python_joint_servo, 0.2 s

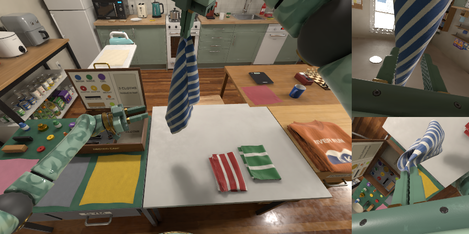R joints 108 3 -68 51 123 -126 -53, 578 -27 1394, 31 10 -95, -52 -81 -25, 2. L joints 28 32 -27 81 141 -59 -72, 533 132 1113, 37 -93 -1, 93 37 2, 35. Torso joints 482. Base. Head 0 46. Camera 108 0 1521, 70 0 -72, 0 -100 0
right.servo_j([1.887, 0.050, -1.195, 0.898, 2.152, -2.206, -0.924])
right.gripper.move(0.002)
left.servo_j([0.483, 0.553, -0.478, 1.406, 2.468, -1.033, -1.252])
left.gripper.move(0.035)
torso.move(0.482)
base.move(0.000, 0.000, 0.000)
head.move(0.000, 0.800)

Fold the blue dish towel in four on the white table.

right.servo_j([1.887, 0.050, -1.196, 0.899, 2.151, -2.205, -0.923])
right.gripper.move(0.000)
left.servo_j([0.431, 0.537, -0.505, 1.537, 2.329, -0.854, -1.229])
left.gripper.move(0.038)
